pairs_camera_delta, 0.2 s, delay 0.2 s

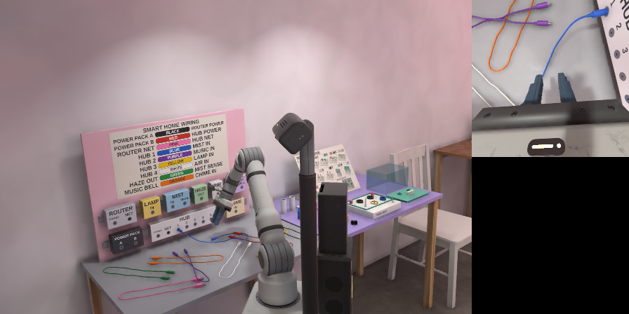R -99 311 2139, -39 92 -2, -47 -18 86, 26. Base. Camera 1691, -6 -97 -25

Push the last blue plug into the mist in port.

position x=-6 y=+41 z=+45 rotation rx=+0.1 ry=-8.0 rz=-2.6 | base forward=+0 left=+0 turn_left=+0.0
